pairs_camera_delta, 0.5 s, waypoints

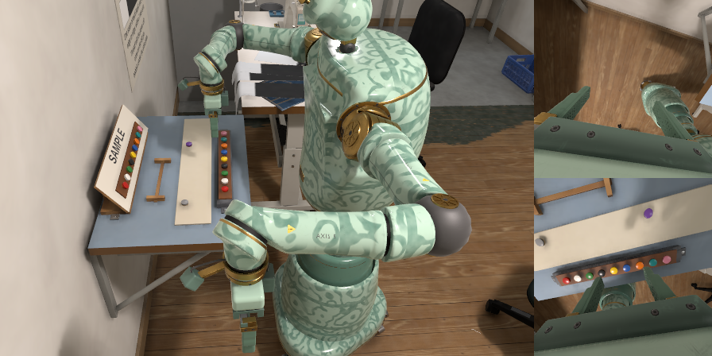R -160 -159 1316, -2 77 64, -9 -64 76, 70. L -37 234 743, -3 77 64, -12 -64 76, 110. Base. Camera 1712, 3 -77 -64

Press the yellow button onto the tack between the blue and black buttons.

done
